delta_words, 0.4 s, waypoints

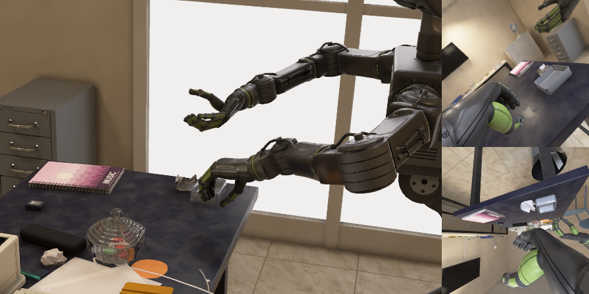R -53 572 1849, -92 -33 -23, -9 73 -68, 64, tips 15 7 125, 21 86 126, 4 87 125, -12 88 122, -27 89 109. L 21 692 1538, -33 93 17, 82 37 -43, 19, tips 15 -30 124, 21 -64 125, 4 -64 126, -12 -64 121, -27 -66 109. Camera 756, 1 35 94, 100 -4 0

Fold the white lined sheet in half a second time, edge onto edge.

R left 8 down 60 away 24 tipnear 35 cw 21 tipright 36 open 1t500500500i500500500m500500500r500500500l500501500 L right 0 open 1t500501501i500499500m500500500r500500500l500500500
